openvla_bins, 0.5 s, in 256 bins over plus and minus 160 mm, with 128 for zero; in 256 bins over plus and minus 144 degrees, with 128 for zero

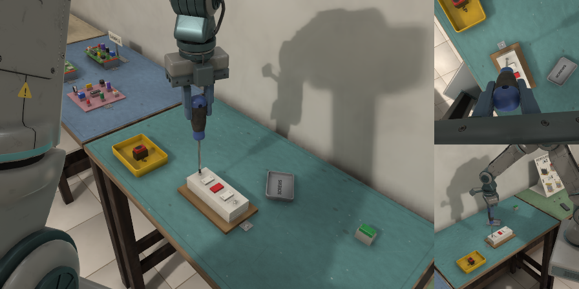R -39 -69 696, -1 79 61, 93 -22 30, 31. Base. Camera 589, 2 -79 -61

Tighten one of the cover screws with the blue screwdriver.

129 126 126 129 89 98 50 128 128 128
